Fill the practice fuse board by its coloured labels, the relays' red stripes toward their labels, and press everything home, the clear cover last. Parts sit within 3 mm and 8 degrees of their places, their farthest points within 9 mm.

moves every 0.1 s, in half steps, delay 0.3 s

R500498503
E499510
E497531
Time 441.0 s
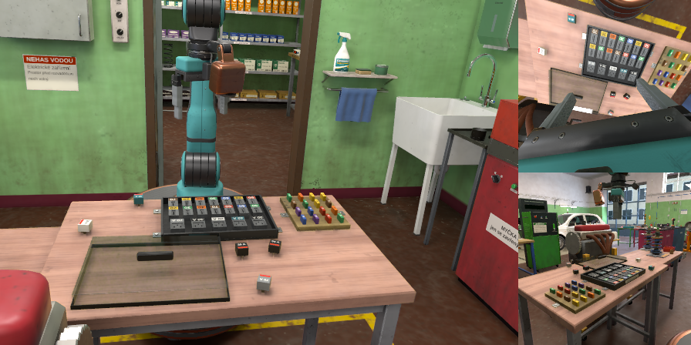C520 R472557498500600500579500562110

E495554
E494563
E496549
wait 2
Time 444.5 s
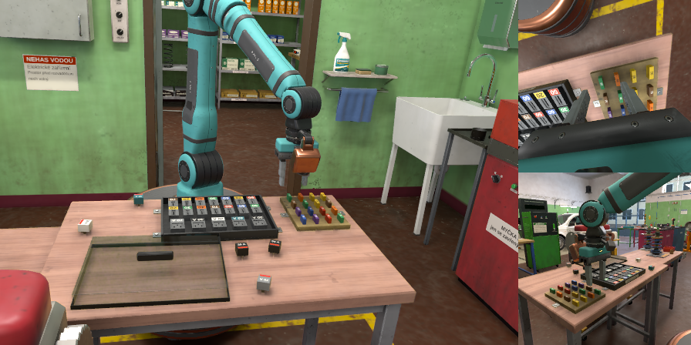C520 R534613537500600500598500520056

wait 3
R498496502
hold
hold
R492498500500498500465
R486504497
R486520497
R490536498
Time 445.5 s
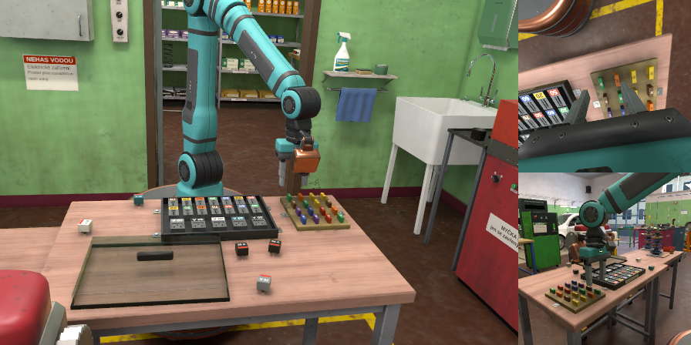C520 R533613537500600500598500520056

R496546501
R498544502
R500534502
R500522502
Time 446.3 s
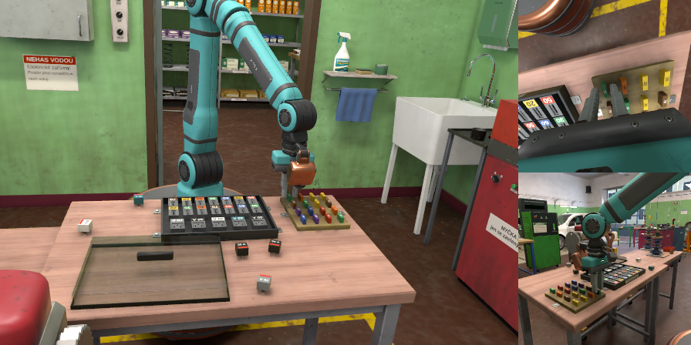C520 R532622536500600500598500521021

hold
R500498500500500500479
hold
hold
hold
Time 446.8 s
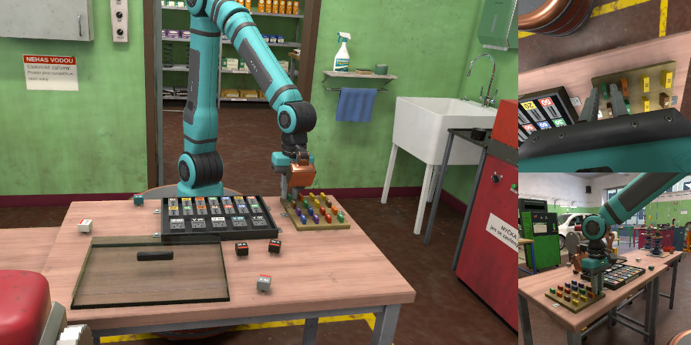C520 R532623536500600500598500521021

R496488499
R493472496
R476460479
R449456450
R420462422
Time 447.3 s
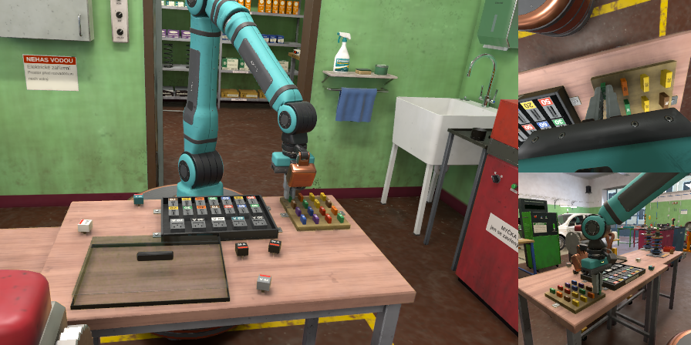C520 R532622536500600500598500521007

R407470407
R404478404
R409484409
R425496429
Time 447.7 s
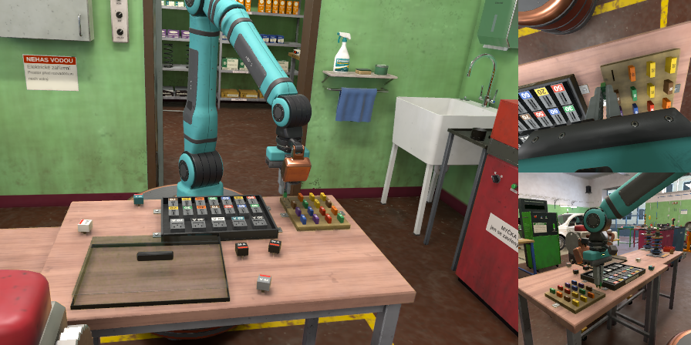C520 R524616528501600501598499521007

R451510453
R474516476
R490512490
R496506497
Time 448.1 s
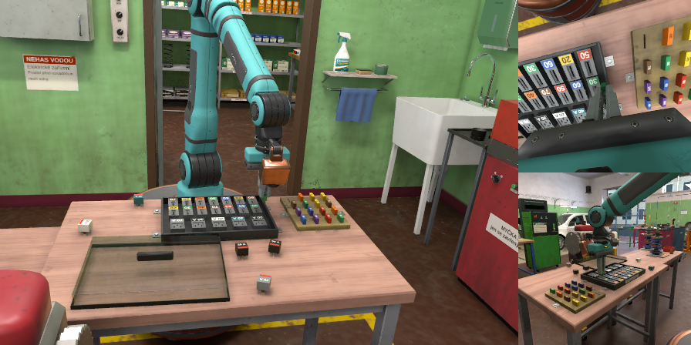C520 R510615515501600501598499521007

hold
hold
hold
hold
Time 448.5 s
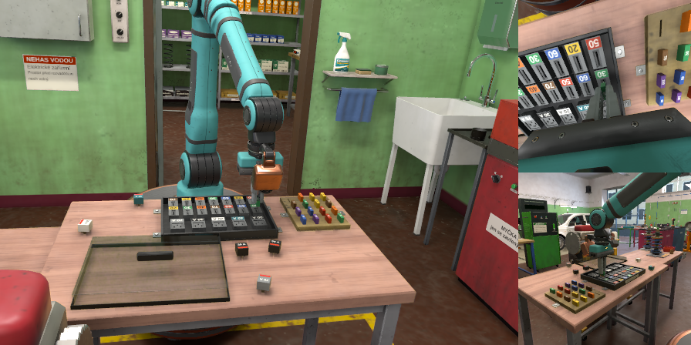C520 R508617512500600500598500521007

hold
R500506502500500502500
R500514502
R500520502
R500520500
R500518500
R500516498
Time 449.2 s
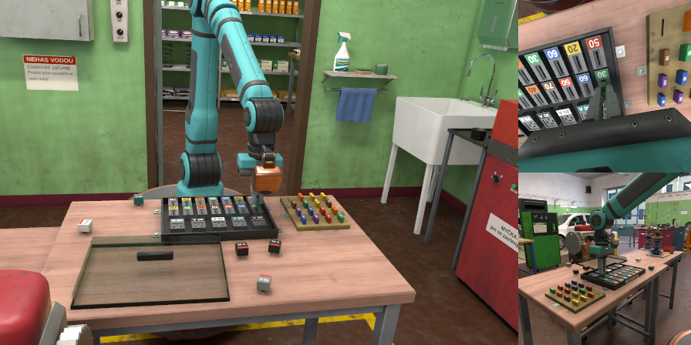C520 R508618512499600500598501521007

R499516504
R498516508
R498520508
R499524506
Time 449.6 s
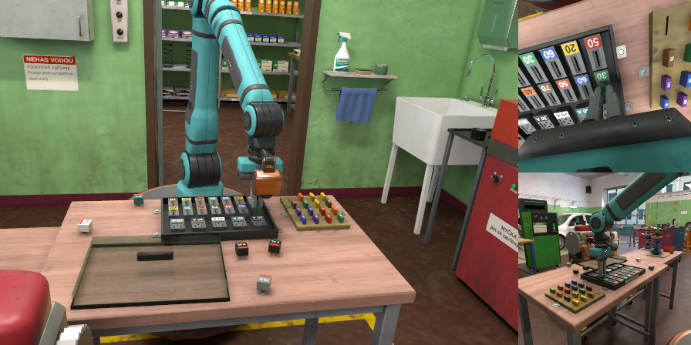C520 R508620512499600500598501521007

R499516504
R500506502
R500502502
hold
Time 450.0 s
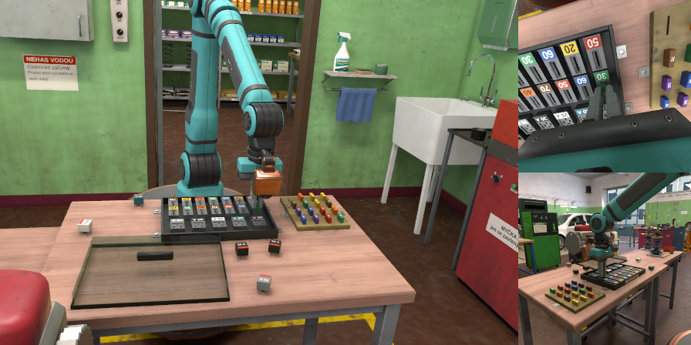C520 R508620512500600499598501521007

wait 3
R500500502
R500504500
R500508498
R500512502
R498518508
R499524506
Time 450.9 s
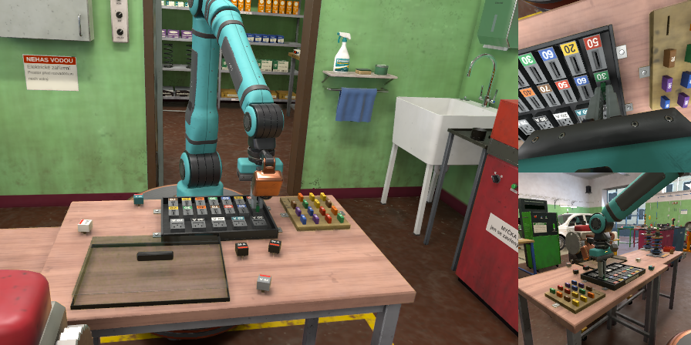C520 R508620512499600500598501521007

R499528506
R499514504
R500500502
R500496502
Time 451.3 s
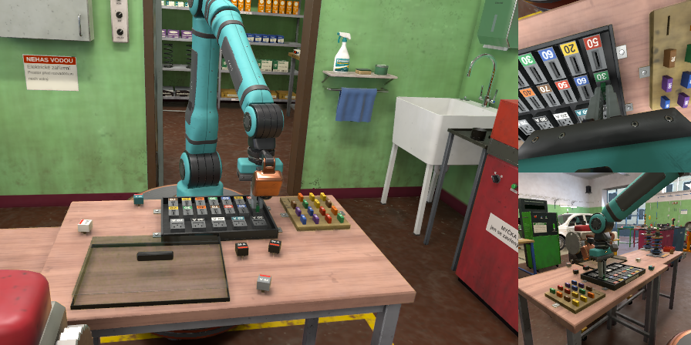C520 R508621512499600499598501521007

hold
hold
hold
hold
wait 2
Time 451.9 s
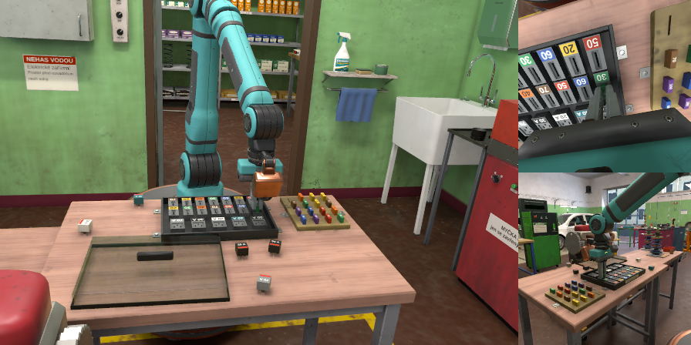C520 R508621512499600500598501521007

R500494502
hold
hold
R500494502500500500515
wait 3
R500490502
R502474502
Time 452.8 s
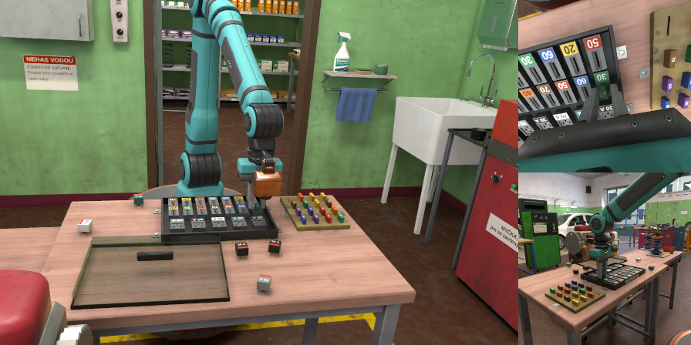C520 R508621512499600500598501521022

R517460497
R546454487
R578460478
R603474469
R613490467
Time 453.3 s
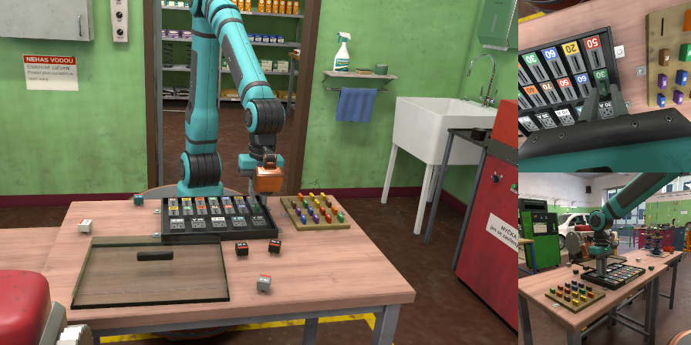C520 R511616512499600500598501521022

R618504466
R604520471
R582538479
R552548486
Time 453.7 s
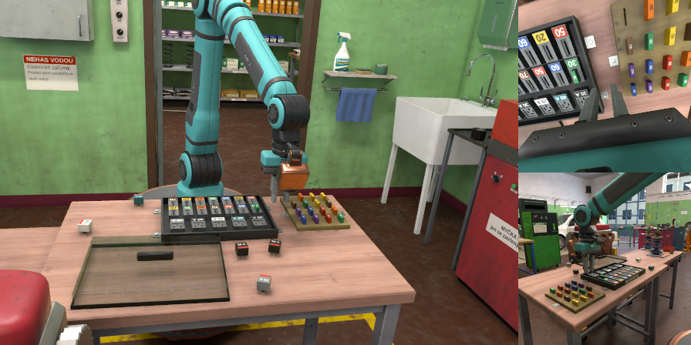C520 R527614506499600500598501521022

R526546493
R511534498
hold
hold
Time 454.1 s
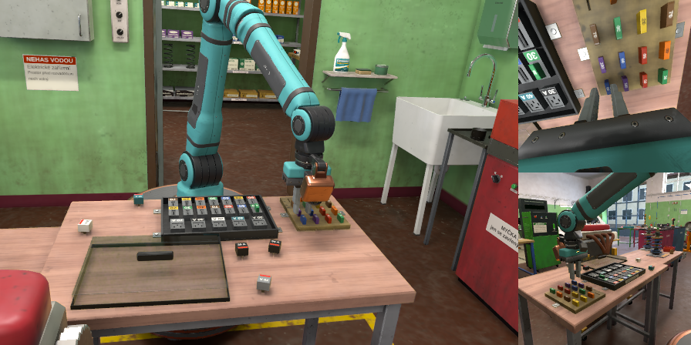C520 R538620503499600500598501521022

R500502502
hold
hold
hold
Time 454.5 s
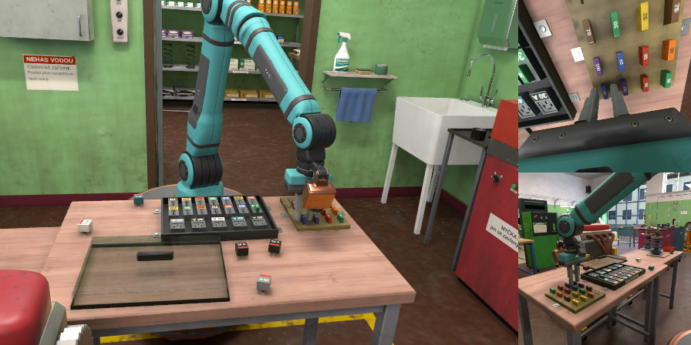C520 R539623503499600500598501521022

hold
hold
R500498500
hold
hold
R498498502500500498478
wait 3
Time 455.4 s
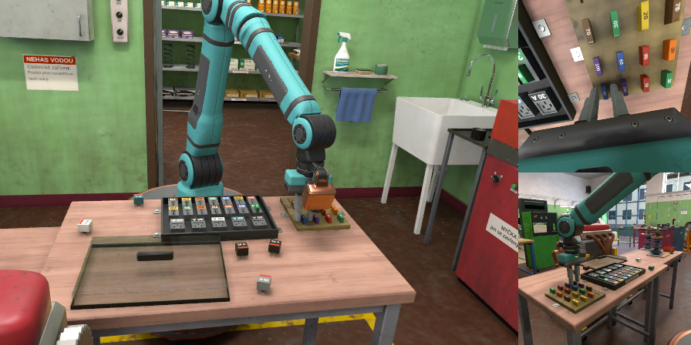C520 R539623503499600500598501521022

R500488500
R500468502
R483448505
R451434510
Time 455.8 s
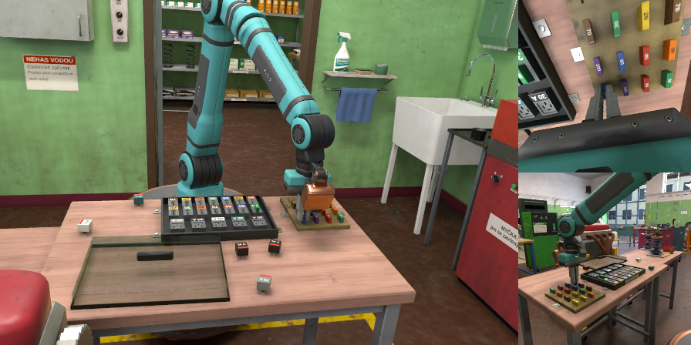C520 R539623503500600500598500521007

R415436517
R385452523
R369472528
R361490528
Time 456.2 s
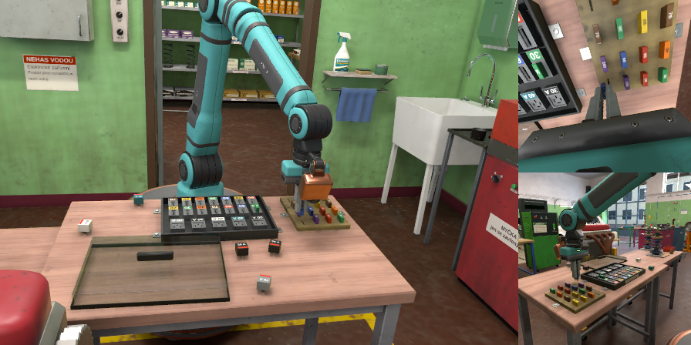C520 R533614504500600500598500521007

R366502527
R378512525
R406522521
R440532514
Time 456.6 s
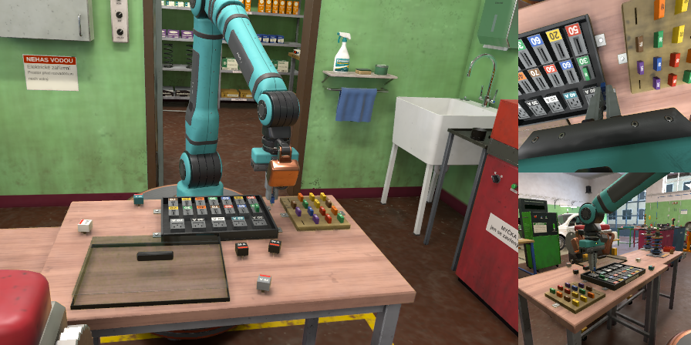C520 R512611508501600500598499521007

R470530508
R489520504
hold
hold
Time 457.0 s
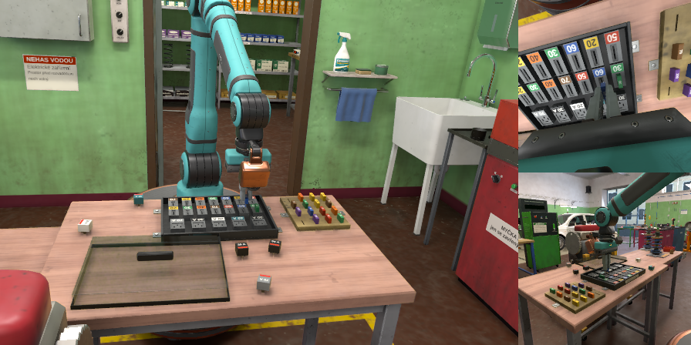C520 R500616510500600500598500521007

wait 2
R500506500
R500514498
R500520498
R502520500
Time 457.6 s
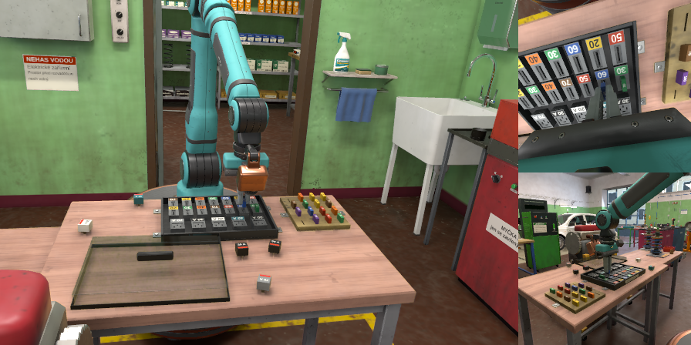C520 R499617511500600500598500521007

R500516500
R500516498
R499518504
R498522508
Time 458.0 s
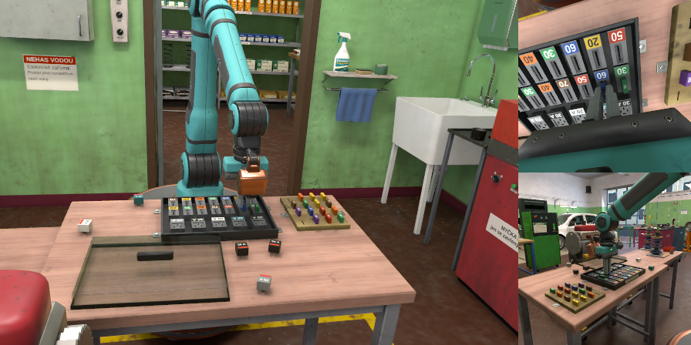C520 R500620510500600500598500521007

R498528508
R499530506
R499518504
R500502502
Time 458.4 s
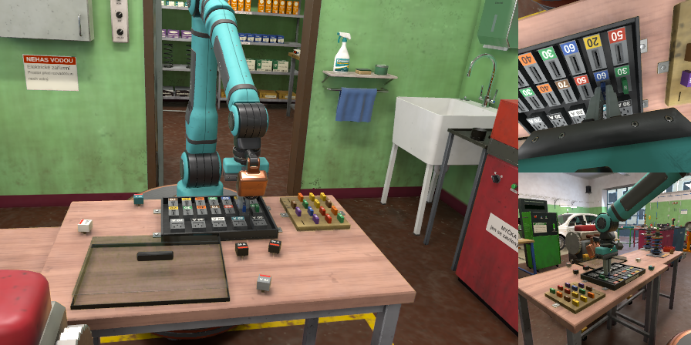C520 R500620510500600499598500521007

R500496502
R500496502502500500500
hold
hold
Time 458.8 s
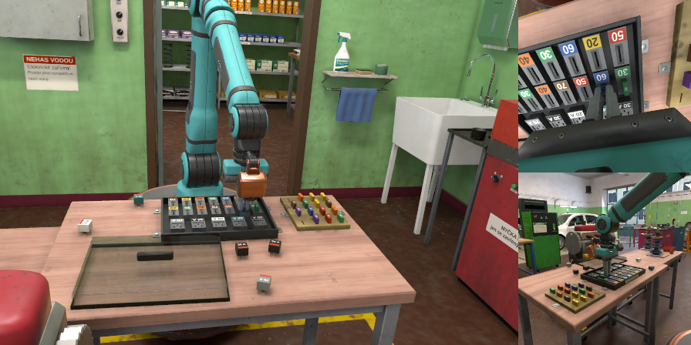C520 R500621510500600500598500521007

hold
hold
hold
R500496502500500500515
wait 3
R502488502
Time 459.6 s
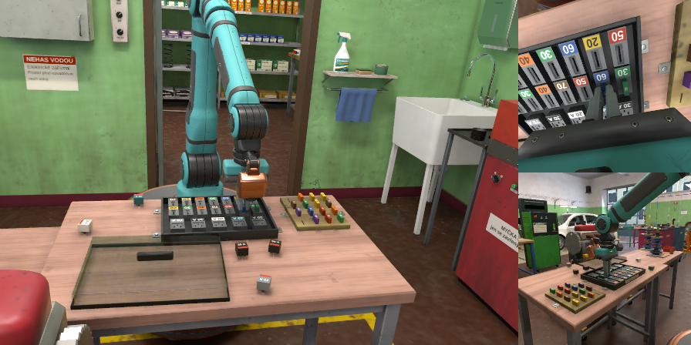C520 R500621510500600500598500521019

R502472502
R520456504
R547444508
R581448513
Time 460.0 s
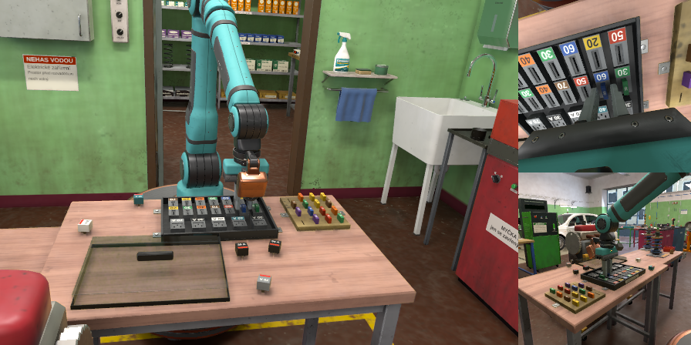C520 R500620510500600500598500521022

R609462517
R623476518
R631488519
R633494520
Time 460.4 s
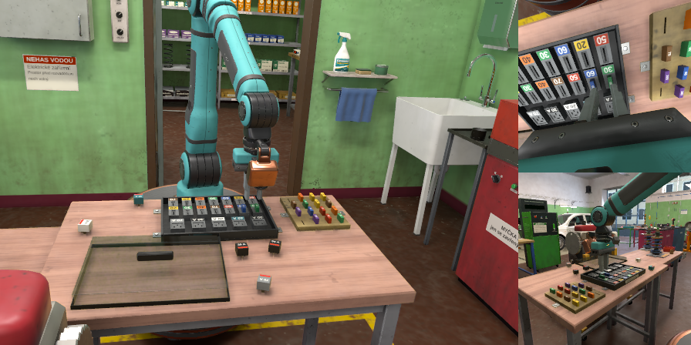C520 R510612512500600500598500521022

R635500520
R633506520
R631516519
R615532518
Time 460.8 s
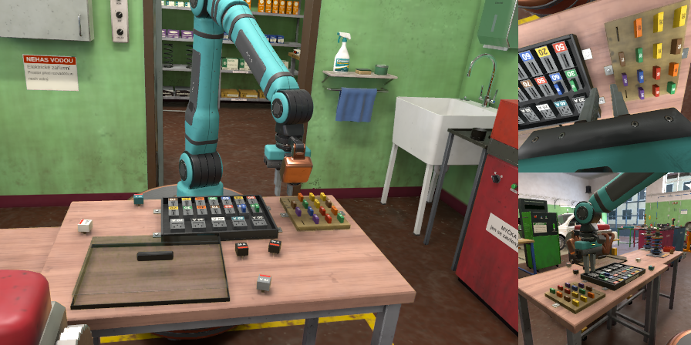C520 R531611514499600500598501521022

R589550515
R555558510
R528554504
R512538502
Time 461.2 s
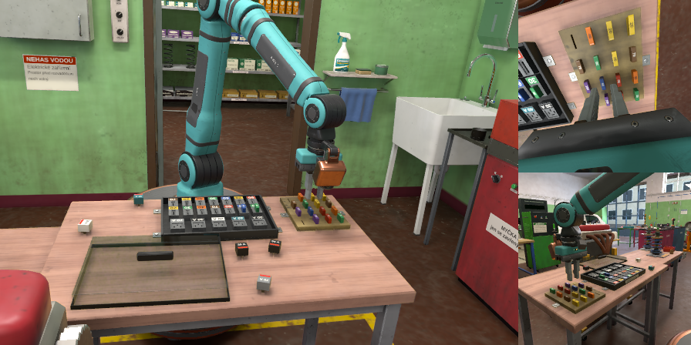C520 R549615517499600500598501521022

hold
R500508502
hold
hold
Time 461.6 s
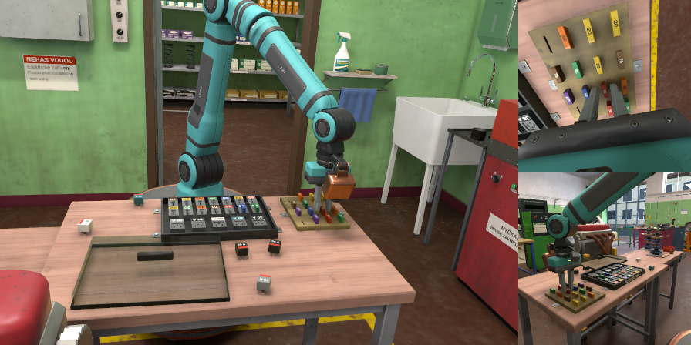C520 R553623517500600500598500521022

hold
R500498502500500500478
hold
hold
hold
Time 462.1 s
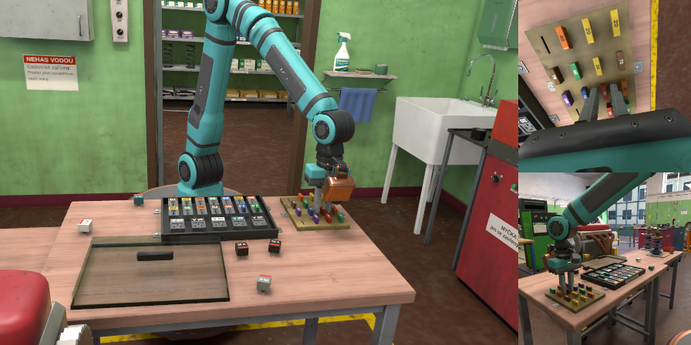C520 R553623518500600500598500521022

R498494500
R498478500
R492458500
R466440497
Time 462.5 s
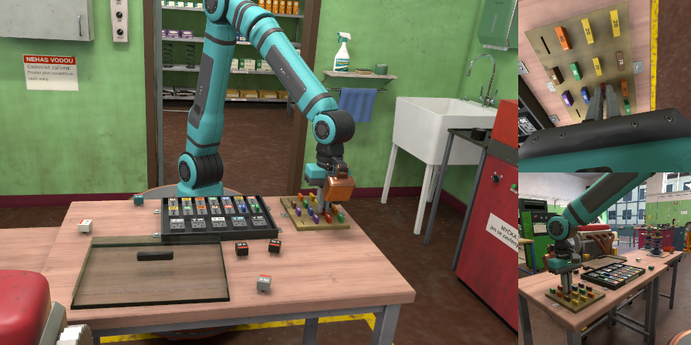C520 R553623518500600500598500521007

R432432492
R397444484
R375460482
R363480481
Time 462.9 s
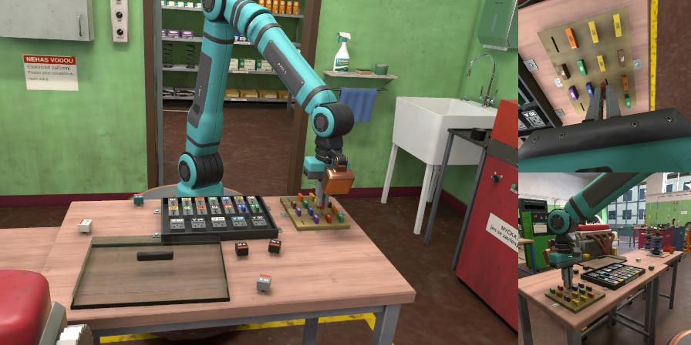C520 R549616517500600500598500521007

R357490480
R355496480498500502500
R355498480
R355500480
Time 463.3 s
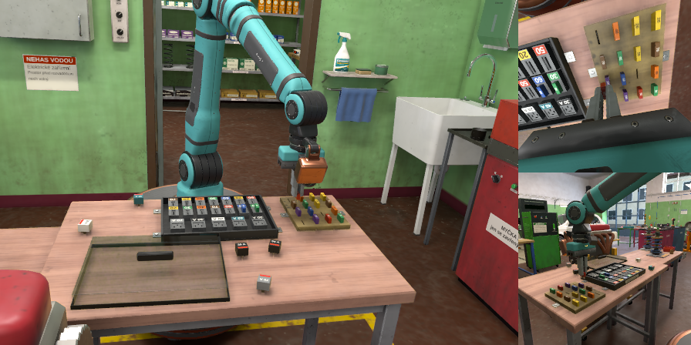C520 R529611514501600501598499521007

R357504480
R369512483
R387520485
R422528492
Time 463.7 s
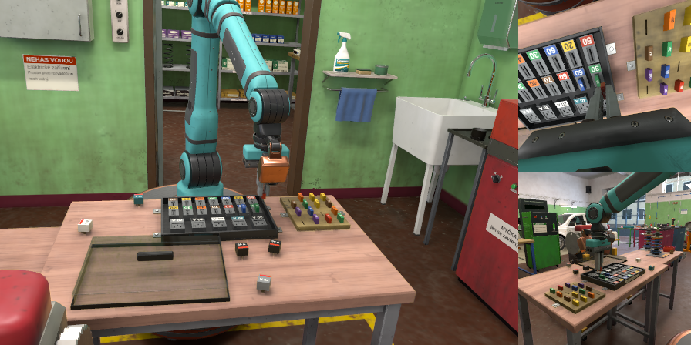C520 R506611510501600500598499520007

R456532495
R482526498
R494514501
hold
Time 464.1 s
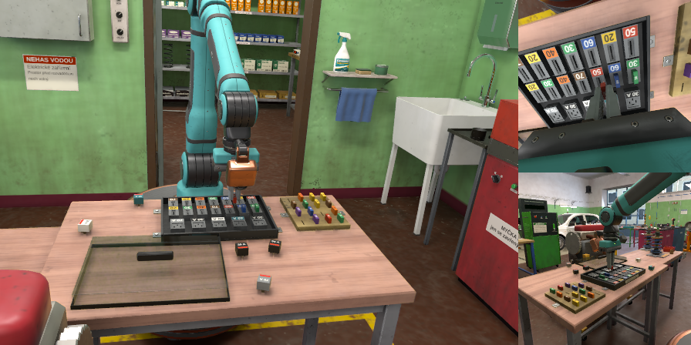C520 R492615508500600500598500520007

hold
hold
R500506502
R499514504
R499520504
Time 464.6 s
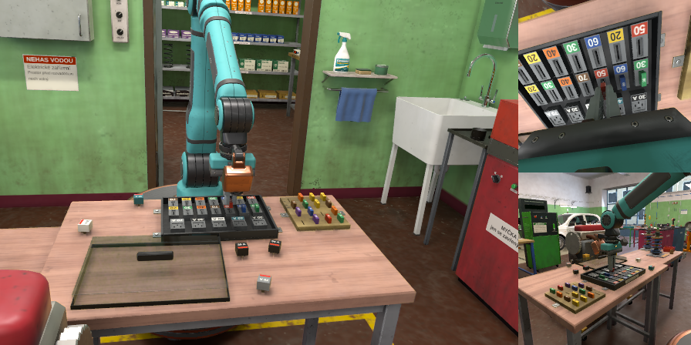C520 R491617508500600500598500521007

R500518502
R500516498
R500516498
R500520502
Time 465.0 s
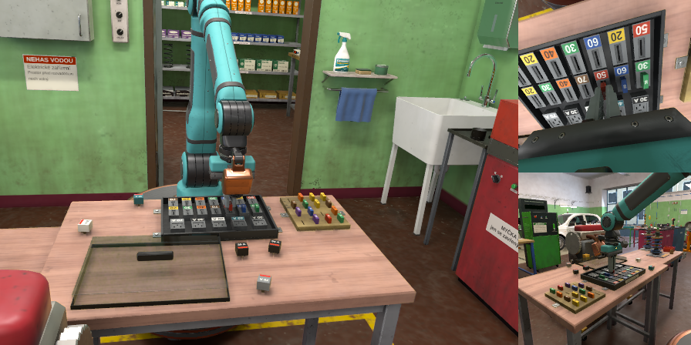C520 R491620508500600500598500520007

R498522508
R498528508
R499530506
R499518504
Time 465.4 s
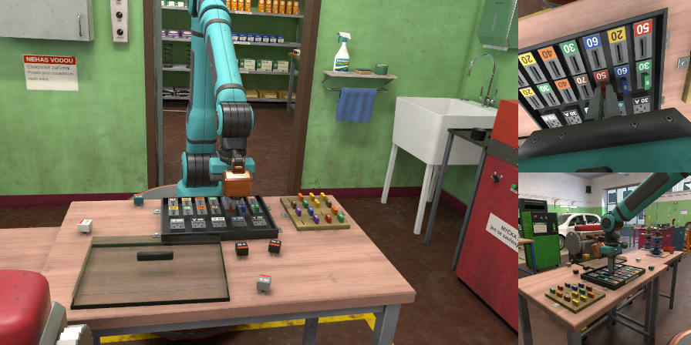C520 R491620508500600499598500520007

R500502502
R500496502
hold
hold
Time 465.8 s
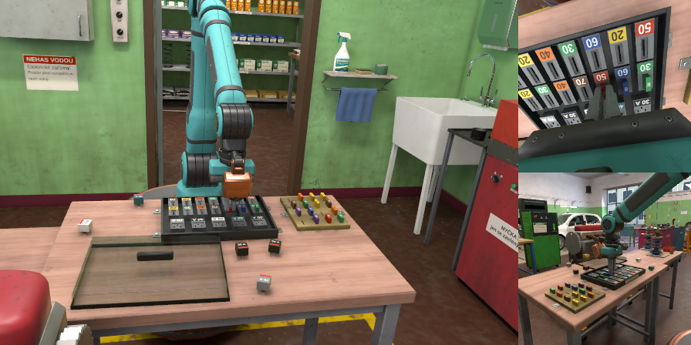C520 R491621508500600499598500520007

hold
R500496502502500500515
hold
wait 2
R500494502
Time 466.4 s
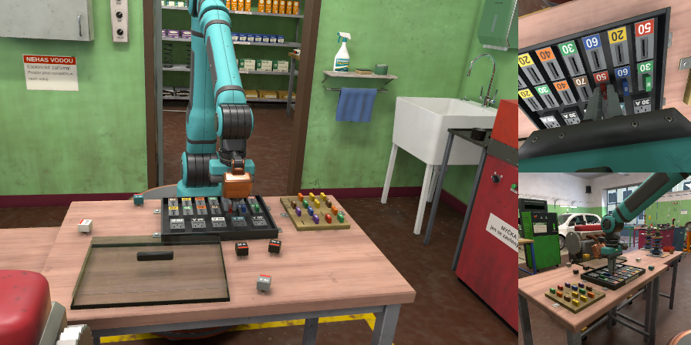C520 R491621508500600500598500520022

R502480502
R507462504
R536450516
R568448528
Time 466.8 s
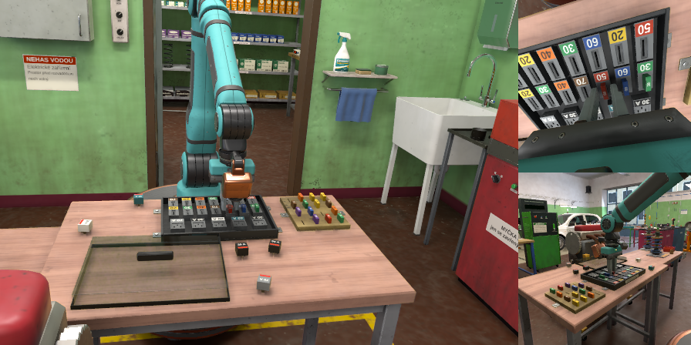C520 R491621508500600500598500520022

R598460539
R617474547
R624488551
R628496551
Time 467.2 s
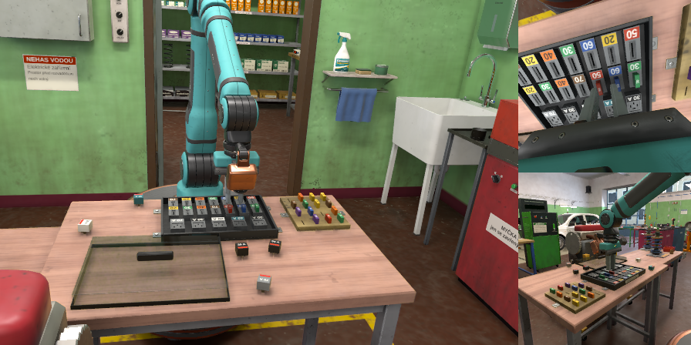C520 R497614511500600500598500520022

R628506551
R624516551
R604534542
R579550533
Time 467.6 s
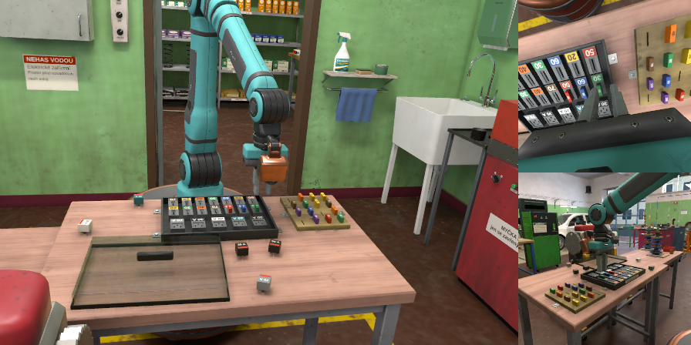C520 R516612518499600500598501521022

R547554520
R522548511
R507530504
hold
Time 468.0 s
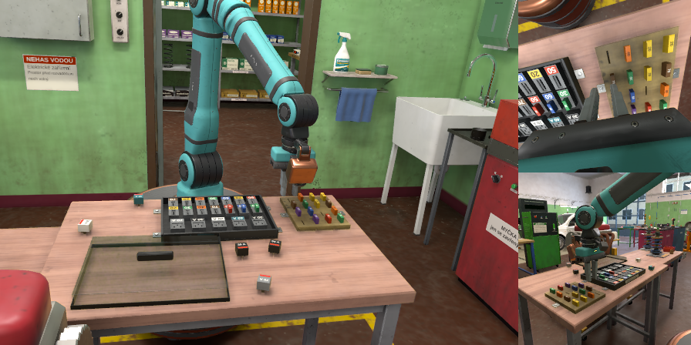C520 R532618524499600500598501521022

hold
hold
hold
R498498502498500500478
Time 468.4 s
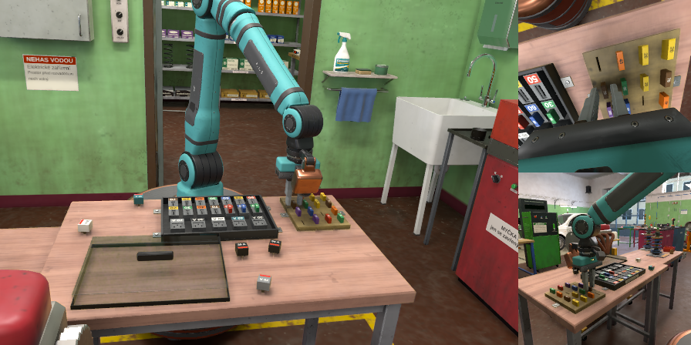C520 R534623525500600500598500521022

hold
hold
R500498502500500500500
R500494500
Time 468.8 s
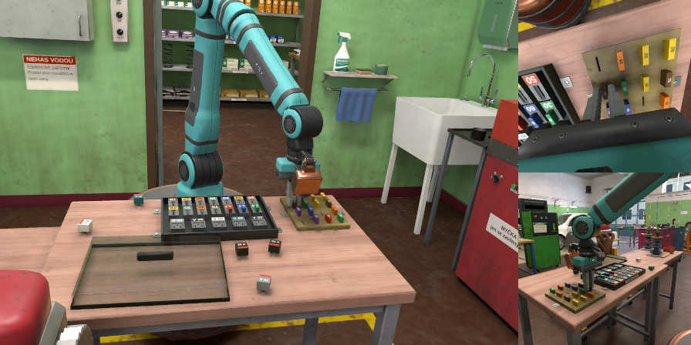C520 R534623525500600500598500520007

R500476500
R492456498
R464438488
R427432477
R393444463
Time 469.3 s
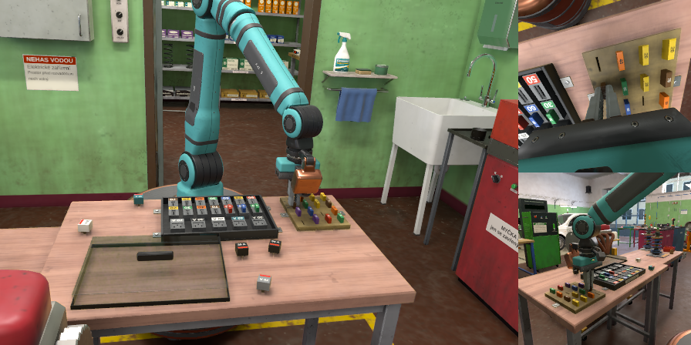C520 R534622525500600500598500520007

R372464457
R363482453
R357492450
R355498449
